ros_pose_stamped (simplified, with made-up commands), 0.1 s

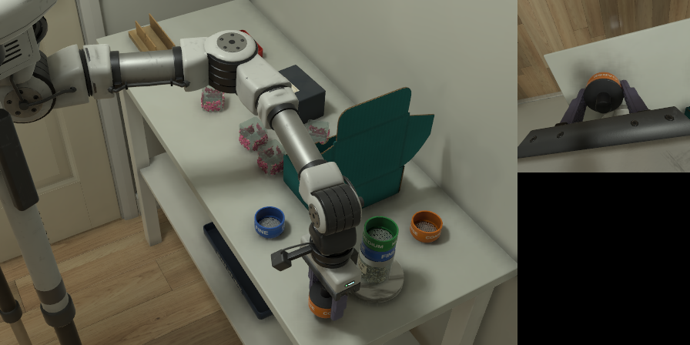R 414 -543 836, 0 0 -100, 31 95 0, 58. Base. Camera -180 -947 1827, 52 49 -70, 68 -73 -1
pose: {position: {x: 0.4137, y: -0.5433, z: 0.8362}, orientation: {x: -0.158, y: -0.987, z: 0.001, w: 0.000}}
gripper: {position: 0.0577}
base: {forward: 0.0000, left: 0.0000, turn_left: 0.000}

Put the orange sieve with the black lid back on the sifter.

pose: {position: {x: 0.4137, y: -0.5433, z: 0.8792}, orientation: {x: -0.158, y: -0.987, z: 0.002, w: 0.001}}
gripper: {position: 0.0530}
base: {forward: -0.0002, left: 0.0000, turn_left: 0.000}
